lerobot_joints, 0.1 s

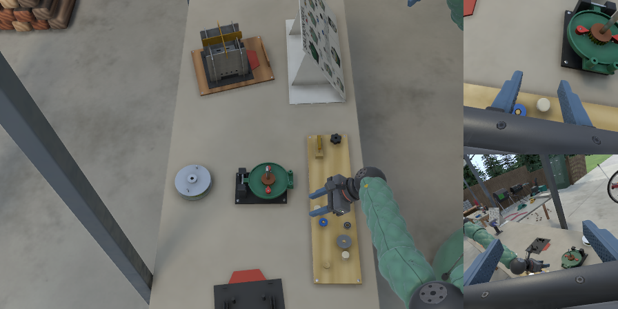R joints 34 26 -8 129 -103 65 -4, 687 -109 561, 44 89 -7, 89 -45 -12, 110. L joints 83 55 -118 116 17 -68 -71, 757 326 93, 69 22 -69, 31 -95 0, 50. Torso joints 860. Camera 589 1027 1484, 29 -47 -83, -92 -37 -10
{"right_j1.pos": 33.6, "right_j2.pos": 25.6, "right_j3.pos": -8.1, "right_j4.pos": 128.9, "right_j5.pos": -102.6, "right_j6.pos": 64.6, "right_j7.pos": -3.7, "right_grip.pos": 100, "left_j1.pos": 82.8, "left_j2.pos": 54.6, "left_j3.pos": -118.5, "left_j4.pos": 115.6, "left_j5.pos": 17.3, "left_j6.pos": -67.8, "left_j7.pos": -71.1, "left_grip.pos": 45, "t1.pos": 860.5}

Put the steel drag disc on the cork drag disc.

{"right_j1.pos": 33.6, "right_j2.pos": 25.6, "right_j3.pos": -8.1, "right_j4.pos": 128.8, "right_j5.pos": -102.6, "right_j6.pos": 64.6, "right_j7.pos": -3.7, "right_grip.pos": 100, "left_j1.pos": 81.3, "left_j2.pos": 58.6, "left_j3.pos": -119.3, "left_j4.pos": 120.3, "left_j5.pos": 14.4, "left_j6.pos": -70.7, "left_j7.pos": -68.4, "left_grip.pos": 45, "t1.pos": 860.6}
